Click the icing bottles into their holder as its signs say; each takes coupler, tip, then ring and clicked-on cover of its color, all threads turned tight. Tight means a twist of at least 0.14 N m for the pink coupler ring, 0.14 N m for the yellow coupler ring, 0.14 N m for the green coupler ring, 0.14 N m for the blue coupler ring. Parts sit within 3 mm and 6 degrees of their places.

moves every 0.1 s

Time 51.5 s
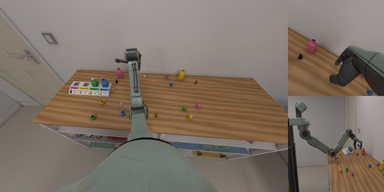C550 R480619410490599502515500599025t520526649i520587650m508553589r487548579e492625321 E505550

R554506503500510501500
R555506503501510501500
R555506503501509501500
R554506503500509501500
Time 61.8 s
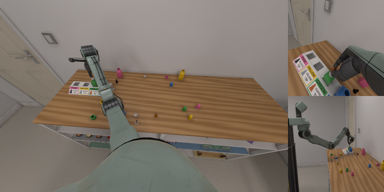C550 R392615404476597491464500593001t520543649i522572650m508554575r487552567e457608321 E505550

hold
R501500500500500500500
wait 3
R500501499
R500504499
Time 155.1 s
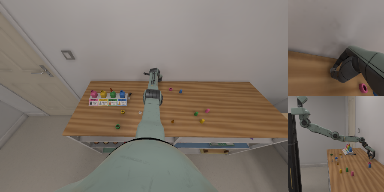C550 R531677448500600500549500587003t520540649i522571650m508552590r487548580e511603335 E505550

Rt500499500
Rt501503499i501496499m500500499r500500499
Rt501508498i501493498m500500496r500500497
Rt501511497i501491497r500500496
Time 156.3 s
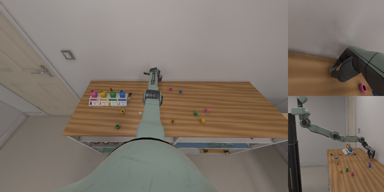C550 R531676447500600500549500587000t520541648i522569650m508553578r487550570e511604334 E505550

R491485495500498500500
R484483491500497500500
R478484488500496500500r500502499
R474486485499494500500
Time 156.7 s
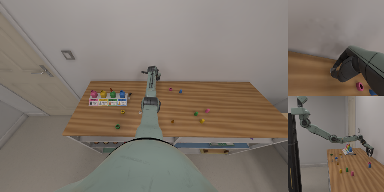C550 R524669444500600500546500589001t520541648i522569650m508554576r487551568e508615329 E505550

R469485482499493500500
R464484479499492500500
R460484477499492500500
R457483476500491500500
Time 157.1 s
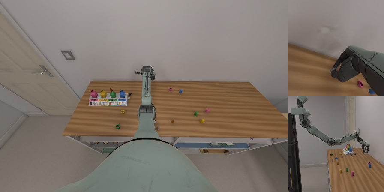C550 R509662435500600500535500594001t520541648i522569650m508554576r487552567e502626321 E505550

R455482476499490500500
R455482476499491500500
R456483476499491501500
R456484475499490501500
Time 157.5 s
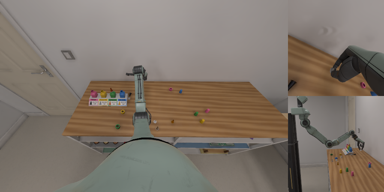C550 R490654423500600501522499598001t520541648i522569650m508554576r487552567e495632314 E505550

R455484475499490500500
R455485476499491500500
R455487476499491501500
R455489476499491501500
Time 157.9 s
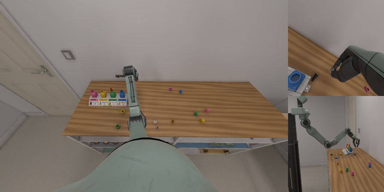C550 R470648412500600501507499600001t520541648i522569650m508554576r487552567e488636309 E505550

R457492476499491500500
R459495477499491500500
R465499481499492500500
R473503486499494500500
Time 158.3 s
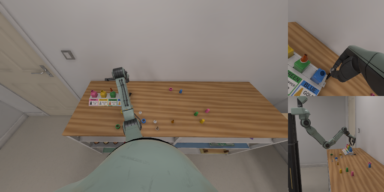C550 R453646402501600500494500600001t520541648i522569650m508554576r487552567e481638305 E505550

R483506491499496501500
R491506495
R497504498
hold
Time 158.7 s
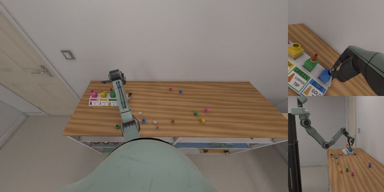C550 R447648399500600500491500600001t520541648i522569650m508554576r487552567e479639303 E505550

R500500500
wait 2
R500502499
R500505498
R500506498
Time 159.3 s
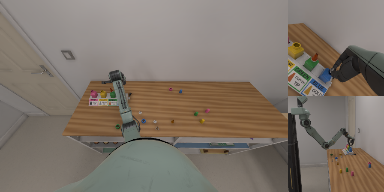C550 R447649398500600499491501600001t520541648i522569650m508554576r487552567e480640302 E505550

R500507499
R500508500
R500508500
hold
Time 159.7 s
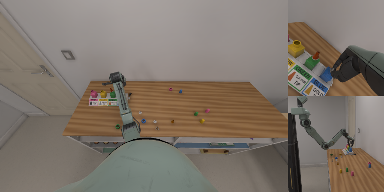C550 R447652398500600499491501600001t520541648i522569650m508554576r487552567e480641301 E505550

hold
hold
Rt501507498i501492497
Rt500503499i500497499
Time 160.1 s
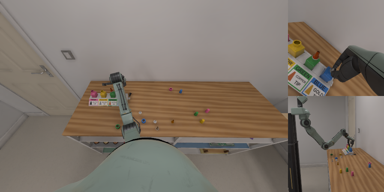C550 R447652398500600499491501600001t520541648i522569650m508554576r487552567e480641301 E505550

R500499500t500499500i500501500
hold
Ri500501500
Rt500499500i500501500
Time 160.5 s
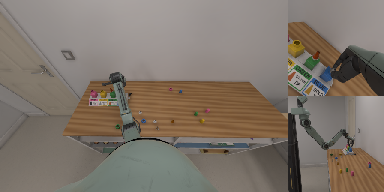C550 R447652398500600499491501600003t520540649i522571651m508554576r487552567e480641301 E505550

Rt500497500i500503500
Rt500493500i499508500m500500502r500498503
R501494500t500491500i498510500m500497505r500497507
R501487500t500490500i498511499m500499508r500497508
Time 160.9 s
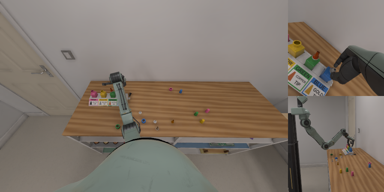C550 R448651398500600499491501600013t520533649i521578651m508553579r487550571e480641301 E505550

R503486498t500493500m500500504r500499507
R507488494500501500500i499504500m500500503r500500505
R512492490500502500500m500500503r500500503
R517497485500503500500r500500502
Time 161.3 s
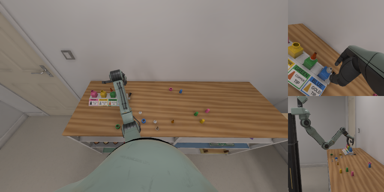C550 R451646396500600500493500600023t519527649i520586650m508552585r487549578e481641302 E505550

R523502480500504500500m500500503
R528504477500505499500m500500503
R533507473500505499500
R536509469499506500500m500501502
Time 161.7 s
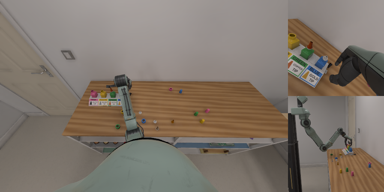C550 R463648386500600501499499600023t519526649i520586650m508552588r487549579e486647293 E505550

R538511467499506500500
R539512467499506499500
R539513468499507499500
R539514468499507500500
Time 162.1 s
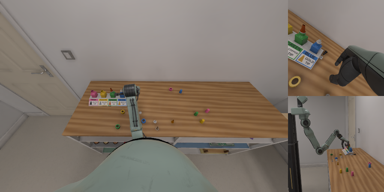C550 R480653372500600501509499600024t519526649i520586650m508552589r487549579e494655280 E505550

R539514467499506500500
R539514467499506499500
R539515467499507499500
R539515467499507499500
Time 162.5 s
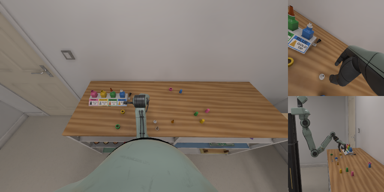C550 R497659357500600500519500598024t519526649i520586650m508552589r487549579e500660264 E505550

R538515468500507499500
R537514469500506500500
R533514471499505500500
R529514475499505499500
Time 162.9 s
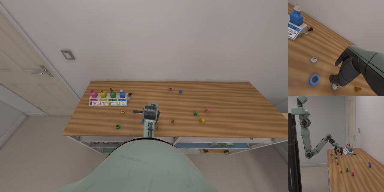C550 R513665344499600500528500596024t519526649i520586650m508552589r487549579e502662247 E505550

R524512481500504499500
R519511485500504499500
R513509489
R508506493
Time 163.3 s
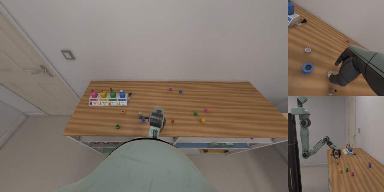C550 R522670337500600500533500594024t519526649i520586650m508552589r487549579e501662238 E505550

R503503497
R501502499499501500500
R500501500
hold
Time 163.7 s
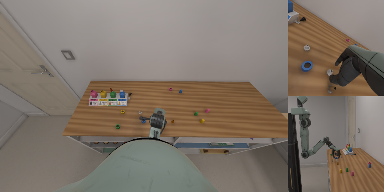C550 R523671336500600500534500594024t519526649i520586650m508552589r487549579e500662237 E505550

hold
R500503500t500501500i500498500
R500506500t500505500i501494500
R500511500i501494500
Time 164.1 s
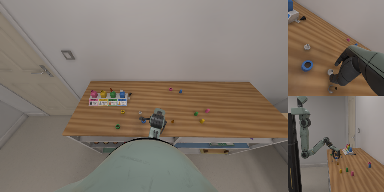C550 R523673336500600500534501594019t520529649i520582650m508553589r487549579e500662236 E505550

R499514501t500504500i501494500
R499512500501500500500t500504500i500494500
R500508500t500504500i500494500
Rt500504500i501494500
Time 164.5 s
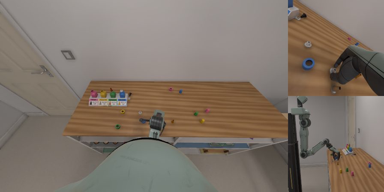C550 R523677336500600500534500594010t520534649i521575650m508553589r487549579e499661233 E505550

R500501500t500504500i501494500
Rt500504500i501494500
Rt500504500i501494500
Rt500505500i500499500
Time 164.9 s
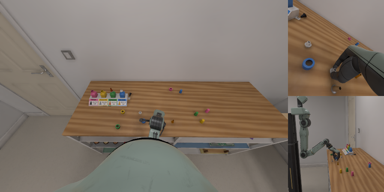C550 R523677336500600500534500594004t520538649i522569651m508553589r487549579e499661233 E505550

Rt500502499i500497499
Rt500505499i500493498m500500499r500500499
Rt501508498i502489497m500500496r500500496
Rt501509497
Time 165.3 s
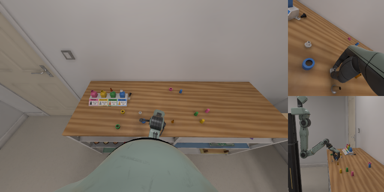C550 R523677336500600500534500594002t520539649i522567650m508553587r487549577e499661233 E505550

Rt501512497i502489497m500500496r500500496
R500500500m500500496r500500497
R500497500i501489496m500500496r500500497
R499493501m500500496r500501497
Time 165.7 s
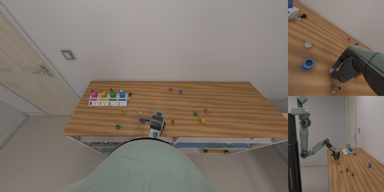C550 R523676336500600500534500594001t519539649i522566651m508553582r487549573e499661233 E505550

R495488503500499500500
R489486506500498500500t502511497m500500496r500501497
R481485510500497500500
R474485514500495500500m500501497r500501497
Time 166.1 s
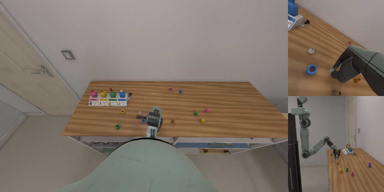C550 R517670339500600500530500595001t519539649i522566650m508553577r487550569e501662238 E505550

R467485518499494500500
R460484521499493500500
R457484523500493500500
R456485524500493501500
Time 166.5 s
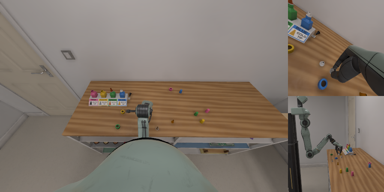C550 R499663348501600500520500598002t519539649i522566650m508554576r487551568e501662251 E505550

R455486524500492501500
R456485524500492501500
R456485524500492501500
R456485524500493501500
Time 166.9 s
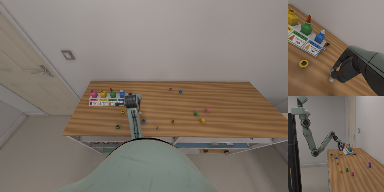C550 R479657359501600499509501600002t519539649i522566650m508554576r487551568e496659266 E505550

R456486524501493501500
R456486524501492501500
R456486524500492500500
R456487524500492500500
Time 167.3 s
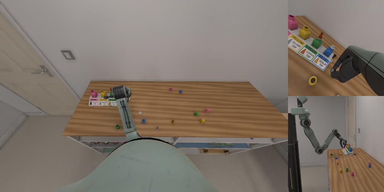C550 R459651369501600499497501600002t519539649i522566650m508554576r487551568e488654281 E505550

R456488524500493501500
R456489524501493501500
R456490523501492501500
R456491524501492501500
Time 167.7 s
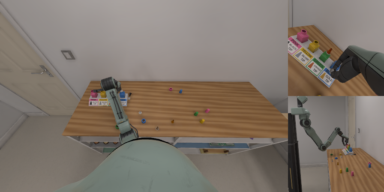C550 R439646379501600499486501599002t519539649i522566650m508554576r487551568e478646292 E505550

R456492524501493501500
R456495524501493501500
R456498524501492501500
R457500524501492501500
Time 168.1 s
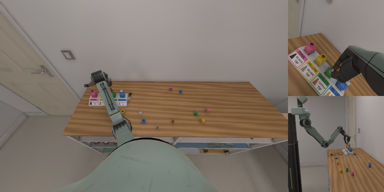C550 R419644390501600499474501597002t519539649i522566650m508554576r487551568e468637301 E505550

R461501522501493501500
R466504520501495501500
R473506516501496501500
R481508511501496501500
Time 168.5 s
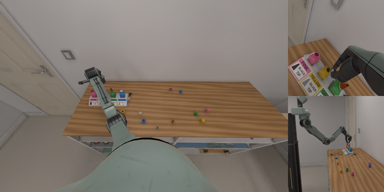C550 R404646397501600499467501594002t519539649i522566650m508554576r487551568e461628306 E505550

R489507507
R496506504501499501500
R499503502
hold
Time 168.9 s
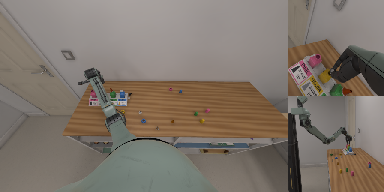C550 R402648399500600500465500594002t519539649i522566650m508554576r487551568e459627307 E505550

R501501500
hold
hold
hold
R501502500
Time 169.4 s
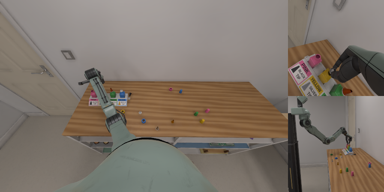C550 R402648399500600500465500594002t519539649i522566650m508554576r487551568e460627307 E505550

R502503499
R502505499
R501506500
R500506500
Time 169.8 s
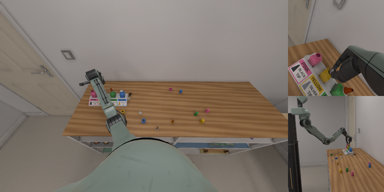C550 R403650399500600500465500594002t519539649i522566650m508554576r487551568e460628306 E505550

R500505500
R500505500
R500505500
R500503500
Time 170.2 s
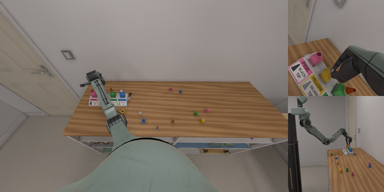C550 R402652399500600500465500594002t519539649i522566650m508554576r487551568e461629306 E505550

Rt503511497i502491497r500501500
hold
hold
R500500500t500506499i500495499
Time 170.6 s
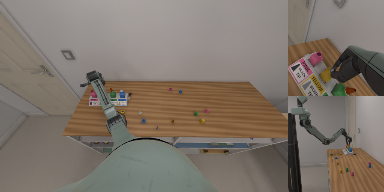C550 R402652399500600500465500594002t520539649i523566650m508554576r487552568e461629306 E505550

Rt499500500i499500500r500499500
hold
R500500500t500499500i500501500
hold
Rt500499500i500501500
Rt500495499i499506499m500500501r500500501
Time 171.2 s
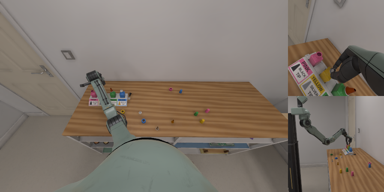C550 R402652399500600500465500594005t519537649i522568651m508554576r487551568e461629306 E505550

Rt500492499i498513498m500501504r500498506
R500496500t500491499i498515499m500500506r500499506
R501489500t500491500i498512500m500498509r500499507
R505484498t500495501i499506501r500499506
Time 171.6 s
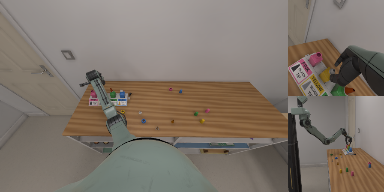C550 R403650398500600500465500594022t519527648i520583649m508553583r487549574e460628306 E505550

R511483494t500498501m500500503r500499505
R521484490t500501500m500500503
R530486486t500502500
R535490483
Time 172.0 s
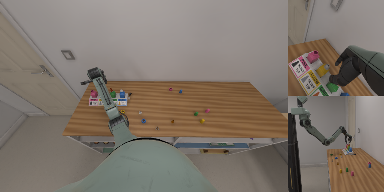C550 R411643395500600501465499594024t519526649i519586650m508552588r487548579e464631305 E505550

R538493481m500500502
R540497481
R540501481
R540506481
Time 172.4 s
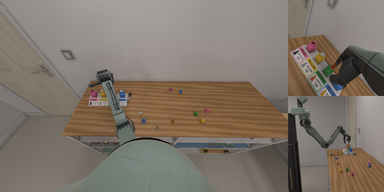C550 R426641388500600501465499594023t519526649i519586650m508552590r487548579e473639300 E505550

R540510480
R541514480
R540517481
R540520481
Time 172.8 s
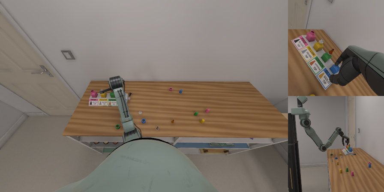C550 R446647378500600501465499594023t519526649i519586650m508552590r487548579e484648292 E505550

R540521481
R540521481
R539522480
R539522481
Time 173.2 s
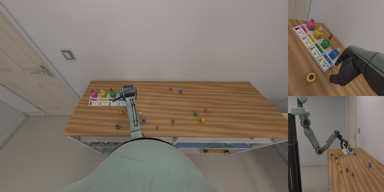C550 R464656370500600501465499594023t519526649i519586650m508552590r487548579e494655279 E505550

R539521481
R539521481
R539520481
R535517483
